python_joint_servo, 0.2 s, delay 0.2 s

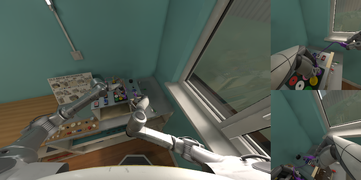R joints 17 14 -65 116 -45 -95 143, 525 -10 1116, 75 43 -50, 50 -86 1, 1, tips 16 38 135, 18 61 135, 7 48 69, -11 46 61. L joints 28 41 -40 110 58 -54 30, 591 95 1046, -20 -43 -88, -86 50 -5, 0, tips 17 -42 133, 18 -63 135, 7 -48 68, -11 -47 60. Torso joints 940. Base. Head 0 49. Camera 132 1 1636, 66 0 -75, 0 -100 0
right.servo_j([0.296, 0.238, -1.133, 2.022, -0.791, -1.653, 2.490])
right.gripper.move(0.001)
right.move_thumb(0.016, 0.038, 0.135)
right.move_index(0.018, 0.061, 0.135)
right.move_middle(0.007, 0.048, 0.069)
right.move_ring(-0.011, 0.046, 0.061)
left.servo_j([0.493, 0.709, -0.693, 1.927, 1.009, -0.938, 0.517])
left.gripper.move(0.000)
left.move_thumb(0.017, -0.042, 0.133)
left.move_index(0.018, -0.063, 0.135)
left.move_middle(0.007, -0.048, 0.068)
left.move_ring(-0.011, -0.047, 0.060)
torso.move(0.940)
base.move(0.000, 0.000, 0.000)
head.move(0.001, 0.850)

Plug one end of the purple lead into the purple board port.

right.servo_j([0.299, 0.238, -1.129, 2.016, -0.786, -1.650, 2.490])
right.gripper.move(0.000)
right.move_thumb(0.017, 0.047, 0.132)
right.move_index(0.018, 0.053, 0.133)
right.move_middle(0.007, 0.048, 0.068)
left.servo_j([0.491, 0.703, -0.699, 1.904, 1.014, -0.927, 0.500])
left.move_thumb(0.020, -0.070, 0.121)
left.move_index(0.022, -0.035, 0.121)
left.move_ring(-0.011, -0.046, 0.060)
head.move(-0.001, 0.850)
